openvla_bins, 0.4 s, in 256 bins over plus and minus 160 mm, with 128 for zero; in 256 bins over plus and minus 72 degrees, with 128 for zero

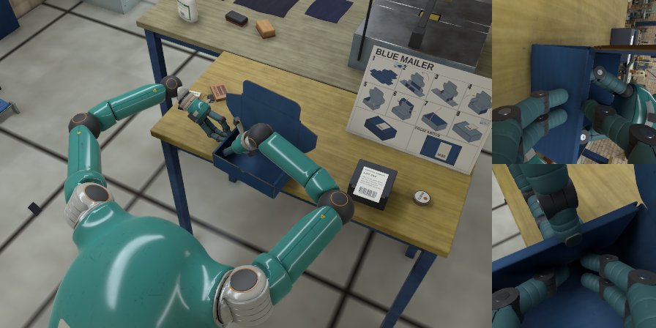R -39 -52 1534, -34 12 93, 82 -44 36, 11, tips 0 -14 144, 12 15 146, -12 14 147. L -65 -96 1521, 75 65 8, 40 -36 -84, 14, tips 0 17 146, 12 -14 147, -12 -14 146. Base. Camera 1976, -1 -64 -77

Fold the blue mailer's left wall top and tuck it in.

137 138 131 128 128 128 55 128 127 128 128 128 128 128 128 128 126 139 143 128 128 128 5 128 127 128 128 128 128 128 128 128 128 128 128
